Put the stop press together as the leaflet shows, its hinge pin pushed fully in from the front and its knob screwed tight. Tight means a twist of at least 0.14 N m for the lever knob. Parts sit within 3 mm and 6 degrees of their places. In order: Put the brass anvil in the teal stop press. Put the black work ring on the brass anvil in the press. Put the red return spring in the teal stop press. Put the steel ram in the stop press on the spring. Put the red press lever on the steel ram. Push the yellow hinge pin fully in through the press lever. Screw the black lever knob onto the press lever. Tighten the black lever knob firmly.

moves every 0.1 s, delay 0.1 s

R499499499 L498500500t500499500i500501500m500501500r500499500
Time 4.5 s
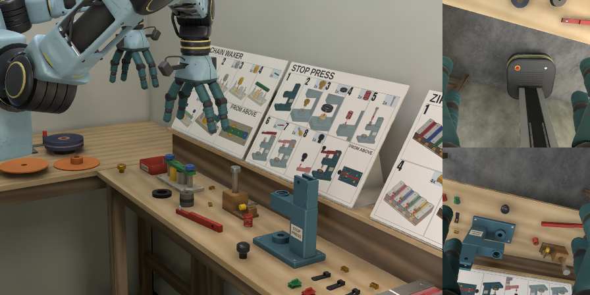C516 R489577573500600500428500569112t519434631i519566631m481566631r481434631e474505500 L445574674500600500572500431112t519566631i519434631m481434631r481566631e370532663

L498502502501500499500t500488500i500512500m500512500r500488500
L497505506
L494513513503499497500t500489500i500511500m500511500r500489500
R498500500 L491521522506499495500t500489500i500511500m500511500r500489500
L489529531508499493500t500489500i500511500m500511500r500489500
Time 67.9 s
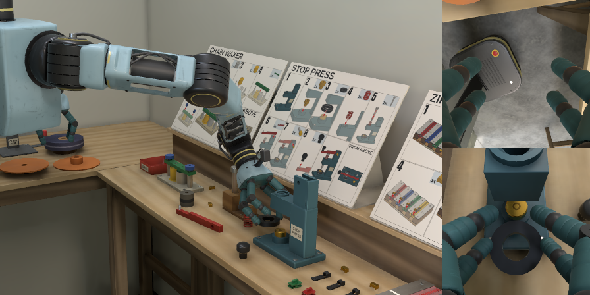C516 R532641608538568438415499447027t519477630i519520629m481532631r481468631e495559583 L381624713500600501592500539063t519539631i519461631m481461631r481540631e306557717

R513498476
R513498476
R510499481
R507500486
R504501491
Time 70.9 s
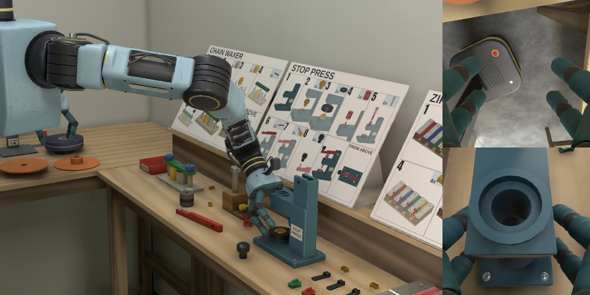C516 R537643600539569438415501447062t519461631i519539631m481540631r481460631e495559577 L381624713500600501592500539063t519539631i519461631m481461631r481540631e306557717

R475489534501498501500
R471488536502496503500t500506500i500494500m500494500r500506500
R471489534505489506500t500512500i500488500m500488500r500512500
R474491530509483510500t500512500i500488500m500488500r500512500
R478494524513475515500t500503499i500494499m500494499r500506499
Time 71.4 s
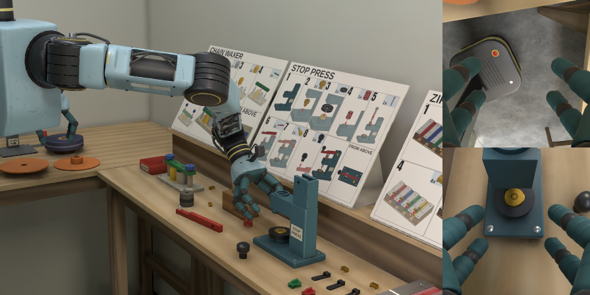C516 R527639614540571442418500443052t519466631i519535631m481535631r481465631e495557582 L381624713500600501592500539063t519539631i519461631m481461631r481540631e306557717

R483497520517470519500t500514496i500478494m500478494r500522494
R486498517518466522500t500505499i500493499m500493499r500507499e499486460
R489499516517464524500t500515497i500479494m500479494r500520494e497488461
R489500516514464526500t500495502i500508502m500507502r500493502e496493469
R490500516512464527500t500494502r500491503
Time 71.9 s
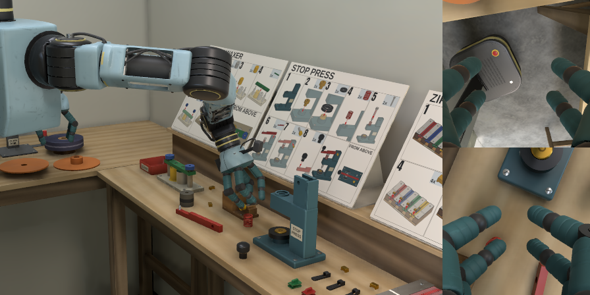C516 R520638623536590474448497415019t519481629i519516628m481517629r481483628e495553570 L381624713500600501592500539063t519539631i519461631m481461631r481540631e306557717

R490502516509466527500
R492504515508468525500
R494508512507474520500i500502501
R496511509505481515500
R497512505503489509500
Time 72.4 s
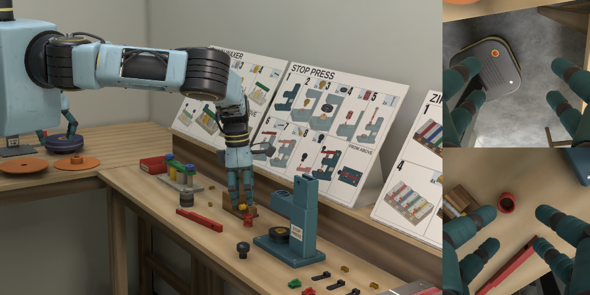C516 R516639630508600496493497400034t519475631i519525631m481525631r481475631e494553564 L381624713500600501592500539063t519539631i519461631m481461631r481540631e306557717

R498510502
R499507500501498502500
hold
hold
hold
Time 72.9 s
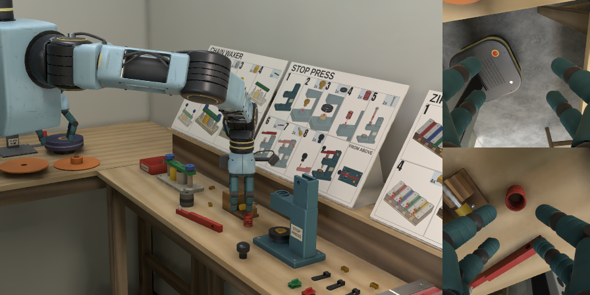C516 R515643632500600499503499400034t519475631i519525631m481525631r481475631e494554566 L381624713500600501592500539063t519539631i519461631m481461631r481540631e306557717

R499499499
hold
R499501499t500502499i500497499m500498500r500504499
R500503500t500505499i500491498m500493499r500509498
R500508500t500501500i500498500m500499500r500503500
R500514500500499499500t500504500i500494499m500494499r500506499
R499518499t500499501i500503501m500502501r500497501
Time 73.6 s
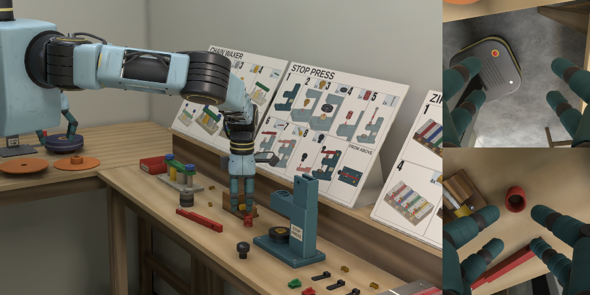C516 R515644632500600500503500400026t519478630i519520630m481521630r481480630e494555567 L381624713500600501592500539063t519539631i519461631m481461631r481540631e306557717

R499518499
R499515499
R499510499501500500500
hold
R499502499
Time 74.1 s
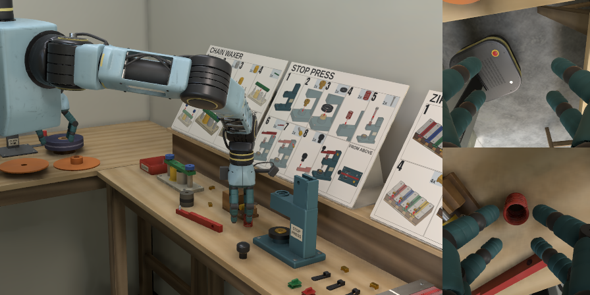C516 R515651632500600499504499400029t519477631i519523631m481523631r481478631e494557569 L381624713500600501592500539063t519539631i519461631m481461631r481540631e306557717

hold
hold
Rt500512500i500488500m500488500r500512500
Rt500504499i500495499m500495499r500505499
Rt500504500i500496500m500496500r500504500
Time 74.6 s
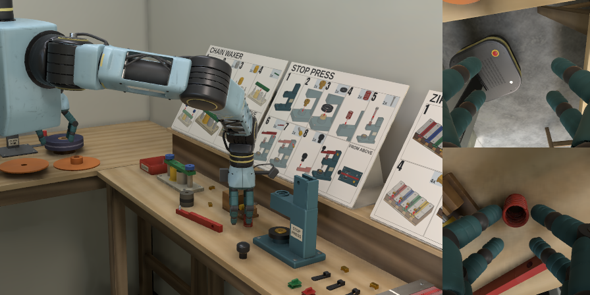C516 R515652632500600500504500400021t519482632i519519631m481518631r481482631e494557569 L381624713500600501592500539063t519539631i519461631m481461631r481540631e306557717

Ri500500499m500495500r500505500
Rt500501500m500496500r500504500
Rm500495500r500505500
Rt500504499i500494499m500497499r500503499
Rt500507497i500490497m500494497r500506497
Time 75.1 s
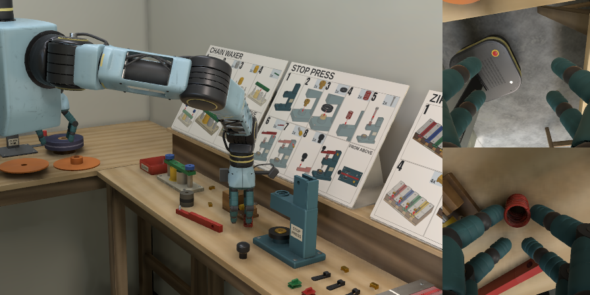C516 R515652632500600500504500400022t519482632i519520631m481513631r481488631e494557569 L381624713500600501592500539063t519539631i519461631m481461631r481540631e306557717

R500499500
R500497500t500507498i500490497m500495498r500505498
R499494500
R499489499
R499484499
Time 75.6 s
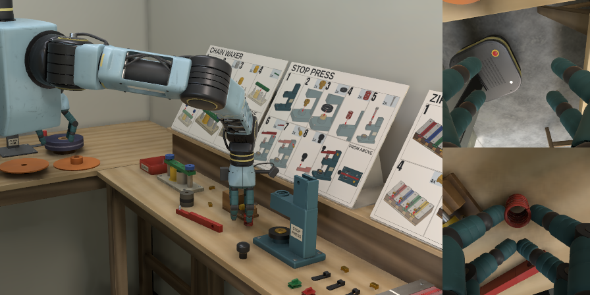C516 R515651632500600500504500400019t519484631i519519631m481507629r481493629e494557569 L381624713500600501592500539063t519539631i519461631m481461631r481540631e306557717

R499480499
R499480500
R499484500
R499489500
hold
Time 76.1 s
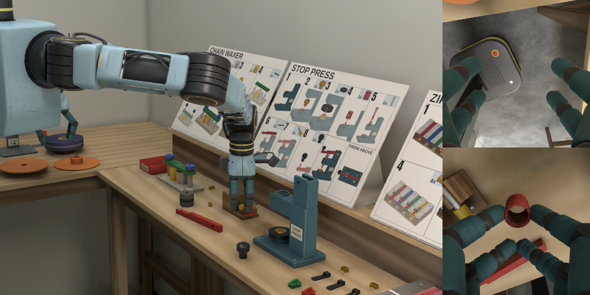C516 R515644632500600500504500400019t519484631i519519631m481507629r481493629e494555566 L381624713500600501592500539063t519539631i519461631m481461631r481540631e306557717

hold
hold
hold
R501494495500502500500
R504488491500503500500
R509476483500506500500
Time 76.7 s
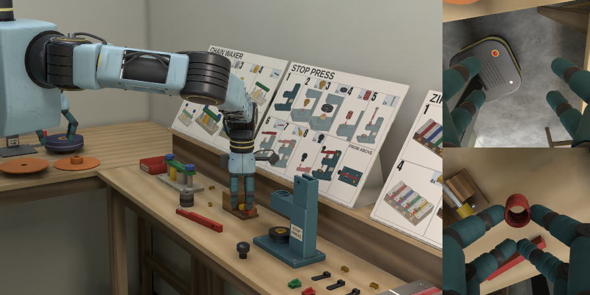C516 R515642631500600500503500400019t519484631i519519631m481507629r481493629e494554565 L381624713500600501592500539063t519539631i519461631m481461631r481540631e306557717

R513466476500509500500
R518455468500512500500
R521449461500514500500
R525448455499515500500
R526452453499516501500
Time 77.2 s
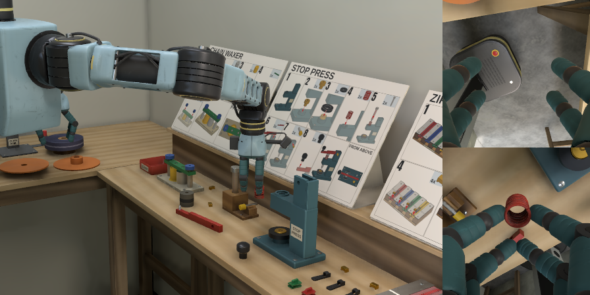C516 R522627620501600501489501401019t519484631i519519631m481507629r481493629e491551554 L381624713500600501592500539063t519539631i519461631m481461631r481540631e306557717

R525461454499515501500
R523472458499513500500
R517486468499509500500
R512496477499506500500
R506503487
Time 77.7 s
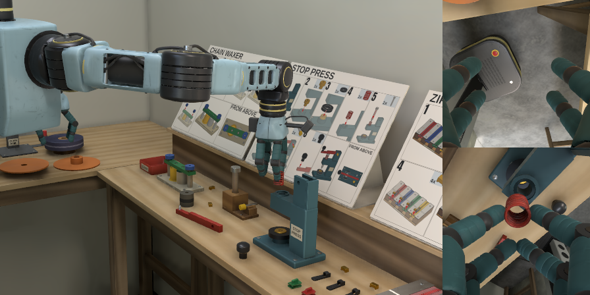C516 R531614604500600500471500404019t519484631i519519631m481507629r481493629e486549543 L381624713500600501592500539063t519539631i519461631m481461631r481540631e306557717

R503506494
hold
hold
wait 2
R498501500
R499502501
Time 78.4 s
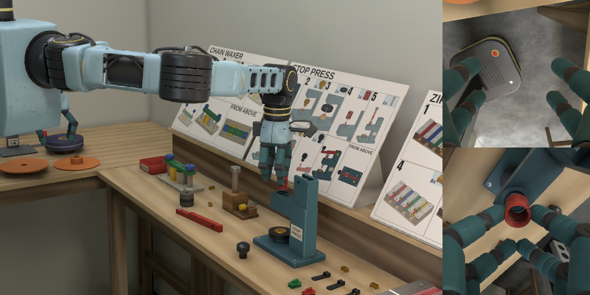C516 R533616602500600499469499405019t519484631i519519631m481507629r481493629e486550542 L382624713500600501592500539063t519539631i519461631m481461631r481540631e306557717

R499503501
R499504501
R499504500
R499504500
R499503500
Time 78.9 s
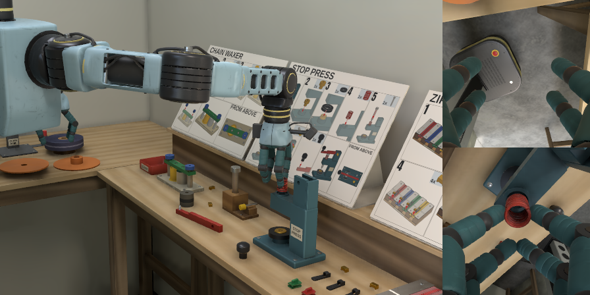C516 R533617602500600499469500405019t519484631i519519631m481507629r481493629e486550543 L382624713500600501592500539063t519539631i519461631m481461631r481540631e306557717

R499504500
R499503499
R499503499
hold
hold
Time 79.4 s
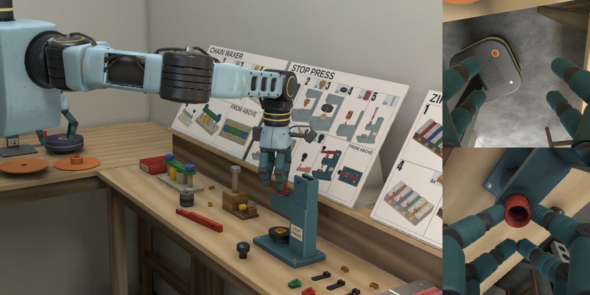C516 R533619602500600499469499405019t519484631i519519631m481507629r481493629e486550543 L382624713500600501592500539063t519539631i519461631m481461631r481540631e306557717

hold
Rt500503499i500495499m500499500r500501500
Rt499500500i500499500m500501500r500501500
Rt500498500i500502500m500502500r500498500
Rt500496500i500504500m500504500r500495500
Rt500492500i500508500m500512501r500487501
Rt500494500m500513502r500487502
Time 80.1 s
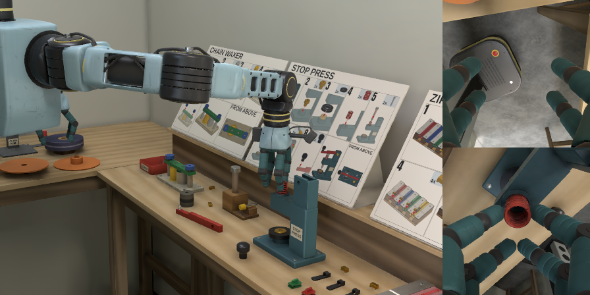C516 R533619602500600499469499405023t518481631i519521631m481509629r481491629e486550543 L381624713500600501592500539063t519539631i519461631m481461631r481540631e306557717

Ri500501500m500511502r500489502
Rr500493501
Rm500504501
Rm500502500
hold
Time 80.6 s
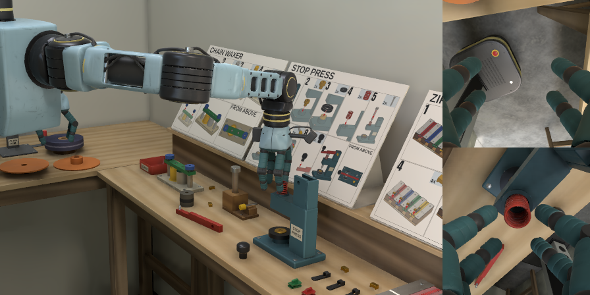C516 R533619602500600499469500405033t518475631i519524631m481523631r481476631e486550543 L381624713500600501592500539063t519539631i519461631m481461631r481540631e306557717

Rm500501500
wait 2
R499496500
R499493500
R498487501
R496483505
R492482515500498500500
R487484527500495500500t500498500i500502500m500503500r500497500e508493514 Le501500501
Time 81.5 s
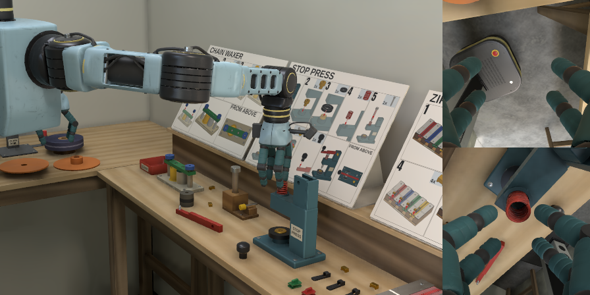C516 R533616602500600500469500405033t518475631i519524631m481524631r481476631e486550543 L382624713500600501592500539063t519539631i519461631m481461631r481540631e306557717

R480491543500492500500
R475497557500490500500
R470502567500488500500
R468505572500488500500
R466505573500487500500
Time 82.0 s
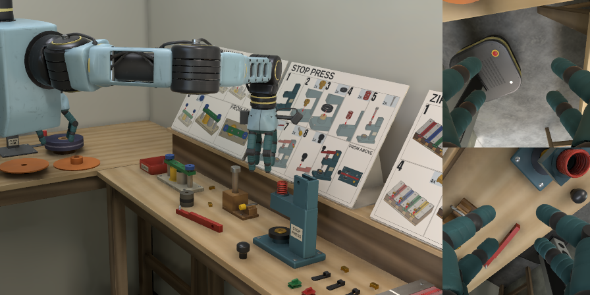C516 R525613620500600499479499402036t518474631i519526631m481527631r481474631e491547553 L382624713500600501592500539063t519539631i519461631m481461631r481540631e306557717

R466506573501487500500e512494560
R467507570501487500500e508497561
R470509565501489500500e504500560
R476512553501491500500e500504548
R482514539502493500500
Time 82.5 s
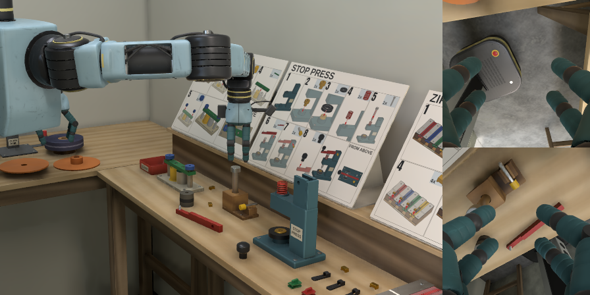C516 R512616649500600498497498400036t518474631i519526631m481527631r481473631e495546576 L381624713500600501592500539063t519539631i519461631m481461631r481540631e306557717

R489514523
R494511511
hold
hold
R500501499500500500500
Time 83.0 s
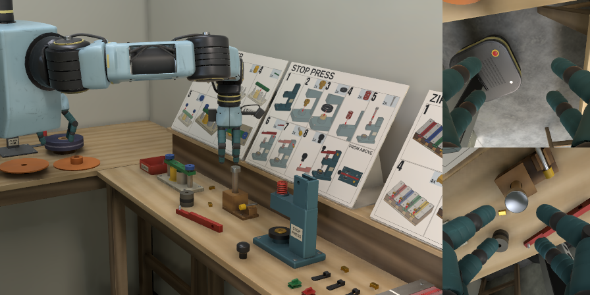C516 R507621660500600500503500400036t518474631i519526631m481527631r481473631e495548586 L381624713500600501592500539063t519539631i519461631m481461631r481540631e306557717

hold
hold
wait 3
R500500498
hold
hold
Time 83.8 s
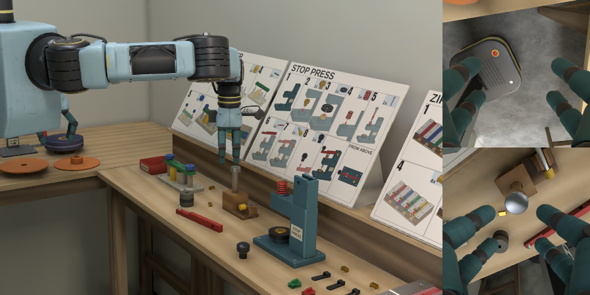C516 R507621660500600500503500400036t518474631i519526631m481527631r481473631e495548586 L381624713500600501592500539063t519539631i519461631m481461631r481540631e306557717

hold
R499502499t500501500i500499500m500499500
R499505499t500504499i500493499m500494499r500505499
R499510499t500502500i500498500m500497500r500503500
R500514499t500504499i500494499m500495499r500506499
R500515499t501500500i500501500m500501500r500500501
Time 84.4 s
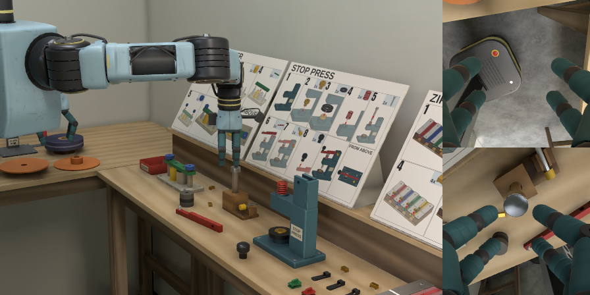C516 R507624660500600499503499400030t518476631i519523631m481523631r481476631e495549586 L381624713500600501592500539063t519539631i519461631m481461631r481540631e306557717

R500515499501499500500t500499500i500502500
R499511499
R499507499r500499500
hold
hold
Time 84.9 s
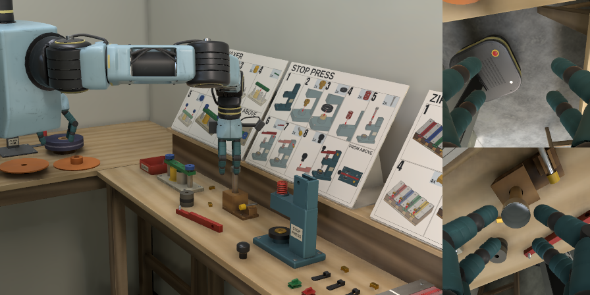C516 R507629659500600500504500400032t518476631i519524631m481524631r481476631e495551587 L381624713500600501592500539063t519539631i519461631m481461631r481540631e306557717

hold
Rt500504500i500495500m500496500r500505500
hold
Rt500504500i500495500r500505500
Rt500504500i500495500m500496500r500505500
Rt500504500i500495500m500496500r500505500
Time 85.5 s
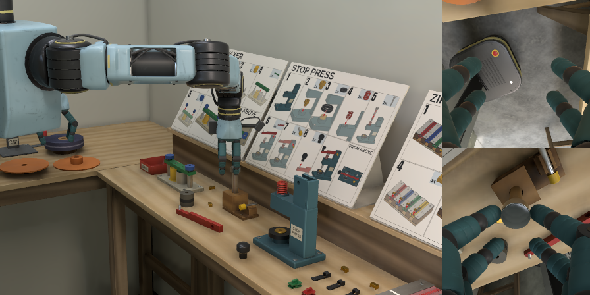C516 R507629660500600500504500400024t518479631i519520631m481521631r481480631e495551587 L381624713500600501592500539063t519539631i519461631m481461631r481540631e306557717

Rt500499500i500501500r500505500
Rm500496501r500505500
Rm500496501r500505500
Ri500499499m500496500r500505500
Ri500499500m500494500r500505500
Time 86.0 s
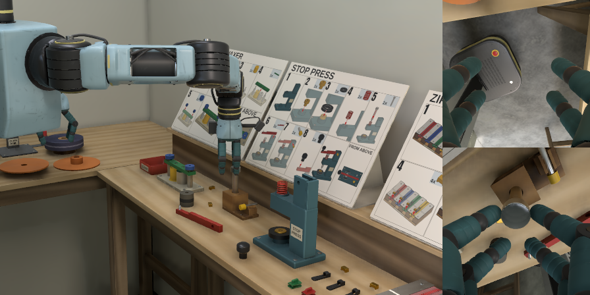C516 R507629660500600500504500400025t518479631i519520631m481516631r481487631e495551587 L381624713500600501592500539063t519539631i519461631m481461631r481540631e306557717

Rm500494500r500505500
Rm500495500r500505500
Rm500495500r500504500
Ri500499500r500501500
Rt500504499i500493498m500494497r500506497
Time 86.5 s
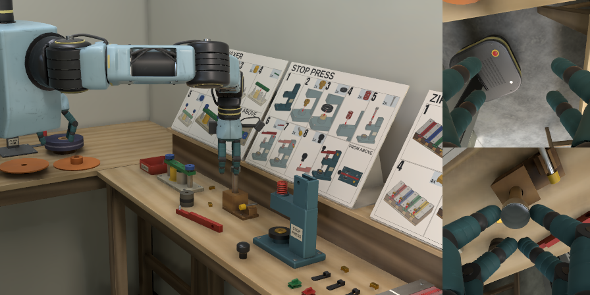C516 R507629660500600500504500400025t518479631i519520631m481508632r481494631e495551587 L381624713500600501592500539063t519539631i519461631m481461631r481540631e306557717

Rt500508498i500487496m500489494r500511494
Rt500510497i500484494m500486492r500515492
hold
R499498499t500510497
R499496499m500487494
R499490499t500509497
R500482499
R500474499
R500468499
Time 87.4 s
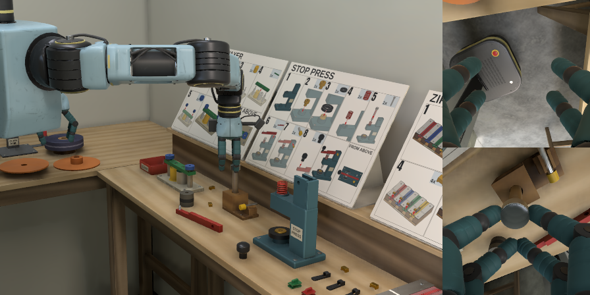C516 R507627660500600500504500400020t518481631i519517631m481506630r481495630e495550586 L381624713500600501592500539063t519539631i519461631m481461631r481540631e306557717

R499469499
R499474499
R499482499
hold
hold
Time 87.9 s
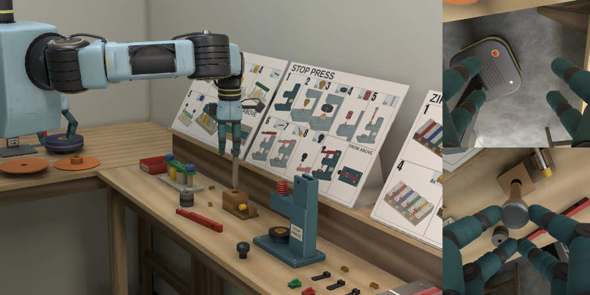C516 R507616659500600500504500400020t518481631i519517631m481506630r481495630e495546585 L381624713500600501592500539063t519539631i519461631m481461631r481540631e306557717

hold
hold
R502496494500502500500
R505492486500505500500
R511484473500510500500
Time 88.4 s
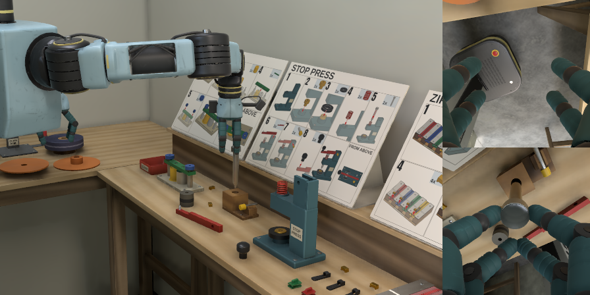C516 R508615659500600500504500400020t518481631i519517631m481506630r481495630e495546584 L381624713500600501592500539063t519539631i519461631m481461631r481540631e306557717

R517477460500514500500
R522470448500518500500
R526466440499521500500
R528464435499523500500
R529463434499524500500
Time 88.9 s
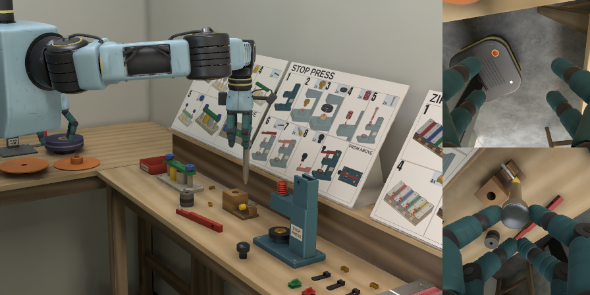C516 R515606644500600501484501401020t518481631i519517631m481506630r481495630e495544569 L381624713500600500592500539063t519539631i519461631m481461631r481540631e306557717

R529463433499524500500
R528463434499523500500
R527466436499522500500
R525471441499521500500
R520480452499517500500
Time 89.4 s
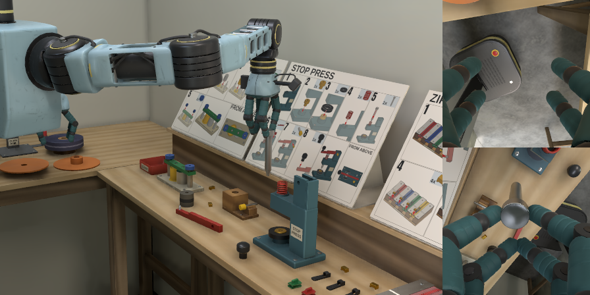C516 R527592617500600501453501412020t518481631i519517631m481506630r481495630e489545550 L381624713500600501592500539063t519539631i519461631m481461631r481540631e306557717

R515490464499513500500
R509499478
R504503489499504500500
R501503496
R499501499
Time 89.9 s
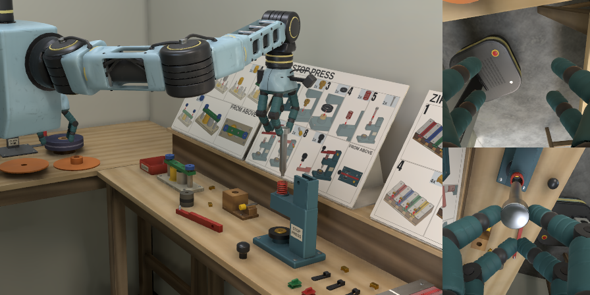C516 R533588603500600500439500421020t518481631i519517631m481506630r481495630e486546544 L382624713500600501592500539063t519539631i519461631m481461631r481540631e306558717

hold
hold
hold
hold
R498499500
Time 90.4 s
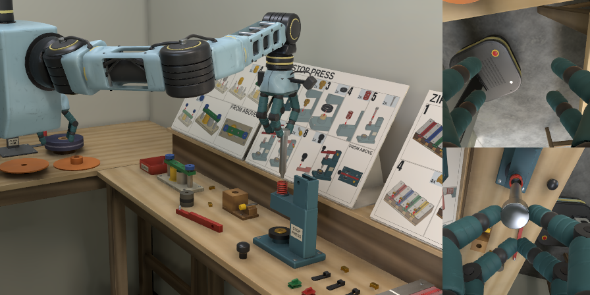C516 R534589603500600500438500421020t518481631i519517631m481506630r481495630e486546544 L382624713500600501592500539063t519539631i519461631m481461631r481540631e306558717

hold
hold
hold
R498500500
R498503499
R499508499501500499500
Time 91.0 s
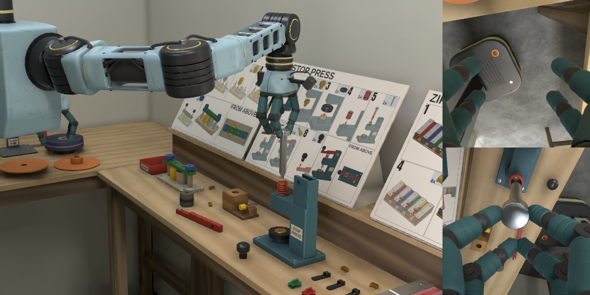C516 R533589603500600500438500421020t518481631i519517631m481506630r481495630e486546544 L382624713500600501592500539063t519539631i519461631m481461631r481540631e306558717

R499513498
R499517499
R499519499
R499520499
R499519499
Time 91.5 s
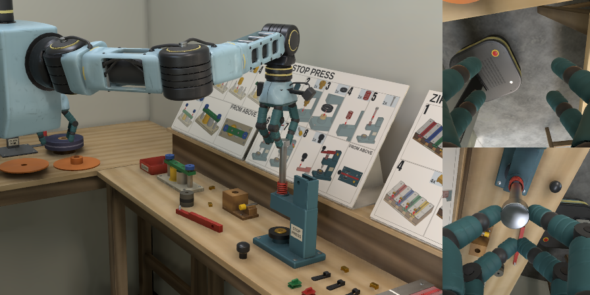C516 R534595603500600501438501421020t518481631i519517631m481506630r481495630e486548543 L382624713500600501592500539063t519539631i519461631m481461631r481540631e306558717

R498518499
R498516500
R498517500
R499519500
R499523500
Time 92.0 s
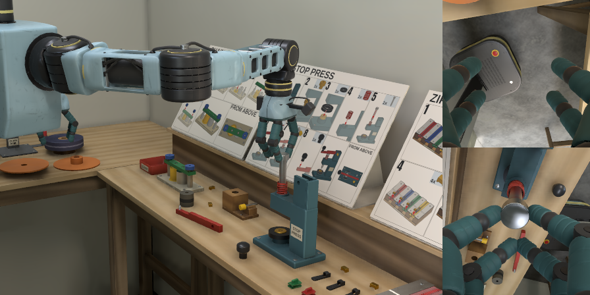C516 R533603603500600501438501421020t518481631i519517631m481506630r481495630e486549542 L382624713500600501592500539063t519539631i519461631m481461631r481540631e306558717

R499526499
R499525499
R498522499
R498515500
R498510500
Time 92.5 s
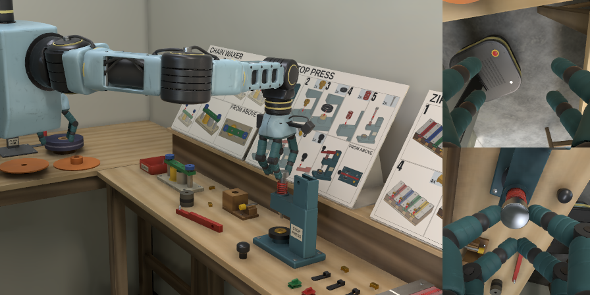C516 R534614603500600501438501421020t518481631i519517631m481506630r481495630e486550543 L382624713500600501592500539063t519539631i519461631m481461631r481540631e306558717

hold
R499501499
hold
hold
Rt500505499i500493498m500493497r500507497
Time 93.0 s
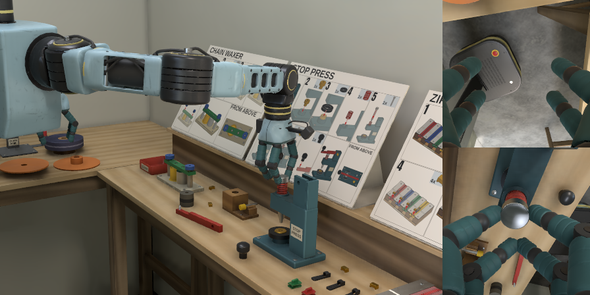C516 R534616603500600501438501421020t518481631i519517631m481506630r481495630e486551543 L382624713500600501592500539063t519539631i519461631m481461631r481540631e306558717

R499499500t500499500i500499500m500499500r500499500
Rt500498500i500502500m500502500r500498500
Rt500496500i500504500m500504500r500496500
Rt500491500i500509500m500515500r500486500
Rt500493500m500516500r500483500
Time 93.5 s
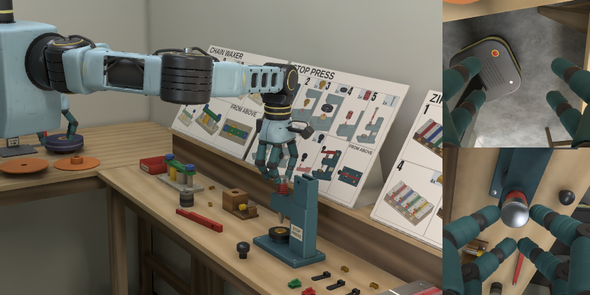C516 R534615603500600501438501421027t518477631i519521631m481510631r481492631e486550543 L381624713500600501592500539063t519539631i519461631m481461631r481540631e306558717

Rt500498500i500503500
Rt500503500m500507500r500492500
hold
hold
hold
R498496499
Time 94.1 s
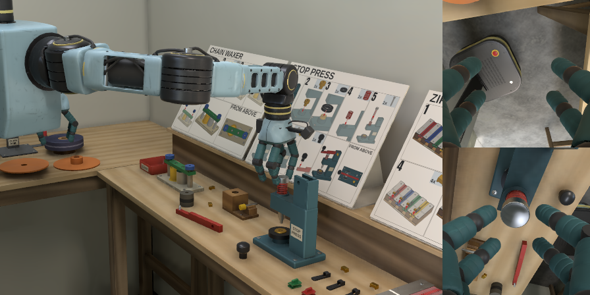C516 R534615603501600501438501421034t518475631i519525631m481525631r481476631e486550543 L381624713500600501592500539063t519539631i519461631m481461631r481540631e306558717

R498493499
R497488501
R494486504i500498500m500499500r500501500
R486490510500501500500t500505499i500492498m500492498r500507498
R476498517500503500500t500501500i500499500m500499500r500501500
